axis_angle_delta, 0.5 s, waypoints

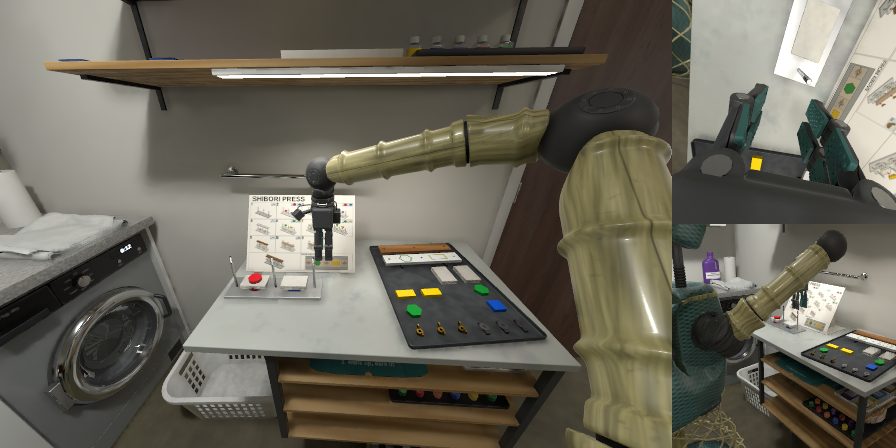R 723 -87 178, 0 0 -100, 98 -18 0, 48. Base. Camera 141 -17 539, 89 -16 -43, -18 -98 0

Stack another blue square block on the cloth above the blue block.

position: -5.3 -17.5 -2.3; rotation: -0.11 0.15 0.98 1.7
base: 0.0 0.0 0.0
